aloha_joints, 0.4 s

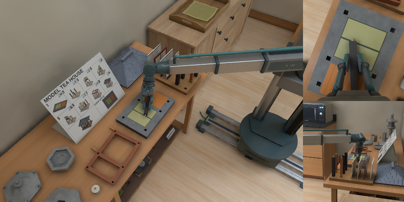R joints 54 87 221 220 25 -82 -80, 669 -686 49, 39 18 -90, 40 -91 0, 22. Torso joints 573. Base. Camera 1373 -176 1182, -52 -35 -78, -56 83 0
[0.940, 1.516, 0.221, 0.220, 0.436, -1.433, -1.398, 0.23, 0.573, 0.000, 0.000, 0.000]

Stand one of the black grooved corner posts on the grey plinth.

[0.938, 1.517, 0.221, 0.220, 0.431, -1.433, -1.396, 0.42, 0.573, 0.000, 0.000, 0.000]
